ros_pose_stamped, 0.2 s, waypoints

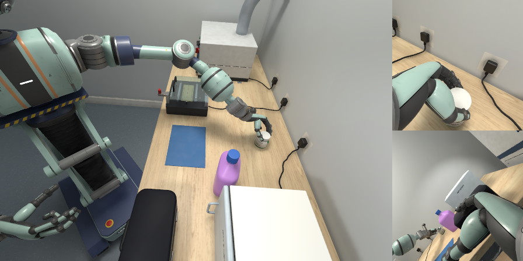R 442 -73 187, -17 98 -4, 99 17 2, 92, tips 15 -7 124, 24 100 125, 6 100 125, -10 40 66. L 641 697 65, 70 -6 -72, -2 -100 6, 43, tips 17 -14 124, 25 -70 125, 8 -72 125, -10 -43 56. Camera 804 54 697, -47 48 -74, 67 74 5
right_pose: {position: {x: 0.4418, y: -0.0733, z: 0.1874}, orientation: {x: -0.459, y: -0.554, z: -0.451, w: 0.528}}
right_gripper: {position: 0.0924}
right_thumb: {thumb_x: 0.0146, thumb_y: -0.0071, thumb_z: 0.1242}
right_index: {index_x: 0.0239, index_y: 0.1002, index_z: 0.1249}
right_middle: {middle_x: 0.0062, middle_y: 0.1005, middle_z: 0.1252}
right_ring: {ring_x: -0.0100, ring_y: 0.0401, ring_z: 0.0657}
left_pose: {position: {x: 0.6408, y: 0.6967, z: 0.0649}, orientation: {x: 0.926, y: 0.005, z: 0.375, w: 0.033}}
left_gripper: {position: 0.0426}
left_thumb: {thumb_x: 0.0170, thumb_y: -0.0136, thumb_z: 0.1244}
left_index: {index_x: 0.0250, index_y: -0.0699, index_z: 0.1255}
left_middle: {middle_x: 0.0080, middle_y: -0.0724, middle_z: 0.1252}
left_ring: {ring_x: -0.0099, ring_y: -0.0426, ring_z: 0.0557}

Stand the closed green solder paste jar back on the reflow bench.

right_pose: {position: {x: 0.4425, y: -0.0739, z: 0.1866}, orientation: {x: -0.459, y: -0.554, z: -0.452, w: 0.528}}
right_gripper: {position: 0.0923}
right_thumb: {thumb_x: 0.0147, thumb_y: -0.0070, thumb_z: 0.1242}
right_index: {index_x: 0.0238, index_y: 0.1011, index_z: 0.1251}
right_ring: {ring_x: -0.0099, ring_y: 0.0402, ring_z: 0.0654}
left_pose: {position: {x: 0.6391, y: 0.6962, z: 0.0670}, orientation: {x: 0.926, y: 0.005, z: 0.375, w: 0.032}}
left_gripper: {position: 0.0280}
left_thumb: {thumb_x: 0.0218, thumb_y: -0.0607, thumb_z: 0.1072}
left_index: {index_x: 0.0206, index_y: -0.0467, index_z: 0.1174}
left_middle: {middle_x: 0.0051, middle_y: -0.0476, middle_z: 0.1151}
left_ring: {ring_x: -0.0099, ring_y: -0.0419, ring_z: 0.0562}
